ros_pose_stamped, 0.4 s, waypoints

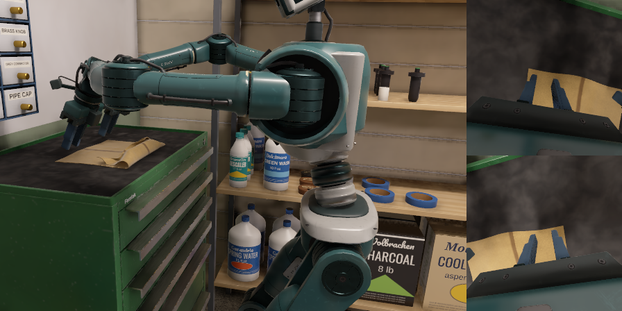R 634 -156 1003, 41 -1 -91, -1 -100 1, 30. L 636 24 1005, 43 0 -90, -3 -100 -1, 30. Base. Camera 25 948 1265, 18 -95 -26, -98 -19 3
right_pose: {position: {x: 0.6339, y: -0.1562, z: 1.0030}, orientation: {x: 0.977, y: -0.002, z: 0.212, w: 0.004}}
right_gripper: {position: 0.0298}
left_pose: {position: {x: 0.6360, y: 0.0241, z: 1.0053}, orientation: {x: -0.976, y: 0.015, z: -0.218, w: 0.001}}
left_gripper: {position: 0.0302}
base: {forward: 0.0000, left: 0.0000, turn_left: 0.000}

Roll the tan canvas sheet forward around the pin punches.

right_pose: {position: {x: 0.6461, y: -0.1630, z: 0.9699}, orientation: {x: 0.977, y: -0.002, z: 0.211, w: 0.005}}
left_pose: {position: {x: 0.6492, y: 0.0213, z: 0.9730}, orientation: {x: -0.976, y: 0.015, z: -0.217, w: 0.001}}
base: {forward: -0.0001, left: -0.0001, turn_left: 0.000}
